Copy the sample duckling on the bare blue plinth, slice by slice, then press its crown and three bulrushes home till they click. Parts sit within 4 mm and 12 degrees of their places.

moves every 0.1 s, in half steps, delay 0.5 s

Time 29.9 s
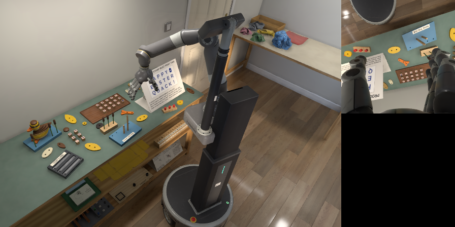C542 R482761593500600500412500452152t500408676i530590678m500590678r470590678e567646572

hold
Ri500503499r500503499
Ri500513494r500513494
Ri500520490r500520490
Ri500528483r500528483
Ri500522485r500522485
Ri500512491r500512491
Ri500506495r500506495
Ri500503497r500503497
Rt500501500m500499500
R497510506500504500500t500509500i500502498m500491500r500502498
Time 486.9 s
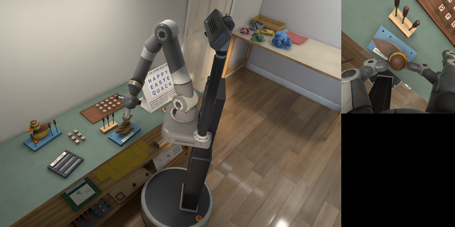C542 R455799575476597504503497600042t500466658i530611668m500531660r470614666e511642564

Rt500451511m500549510
Rt500466504
Rt500482499m500516498
Rt500491498
hold
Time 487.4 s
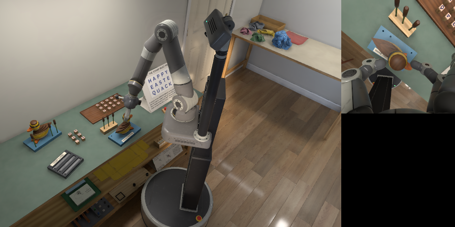C542 R455799575476597504503497600071t500454670i530624658m500548673r470624658e511642564

R499498501500500497500t500501499m500495500
R489482506501496493500t500510499m500487500
R476468511501492487500t500511499m500488500e514496505
R466470515501488482500t500510499m500489500e500504514
R458480521501484476500t500508500m500489500
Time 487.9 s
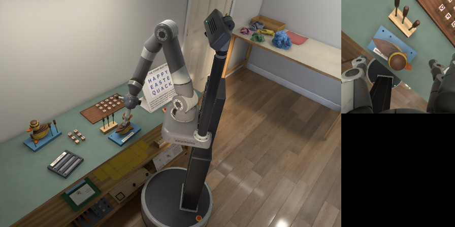C542 R455799575476597504503497600152t500410677i530625657m500590678r470624657e511642564

R450490524502482472500t500507500m500488500
R444498527505480472500t500507500m500488500
R441504527505478477500t500507500m500488500
R440508528505478483500t500507500m500488500
R447508527504480490500t500508500m500488500
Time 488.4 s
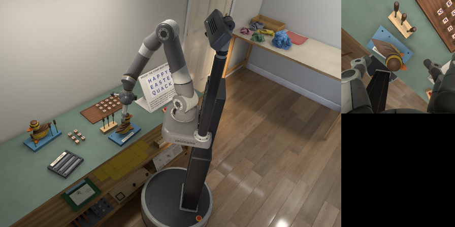C542 R450794578487599503495496600131t500421676i530625657m500575678r470624657e512642564

R455508524501482496500t500509500m500488500
R469506518501486499500t500509500m500488500
R479504510503490500500t500509500m500488500
R490502504t500510500m500488500
Rt500510500m500488500
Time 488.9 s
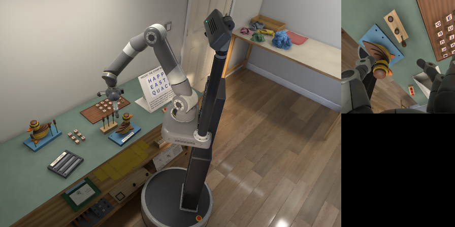C542 R435794586507600506475496597103t500431676i530625657m500556678r470625657e497651570

R500500500t500510500m500488500
Rt500510500m500488500
Rt500511500m500495500
Rt500512500m500495500
Rt500512500m500496500
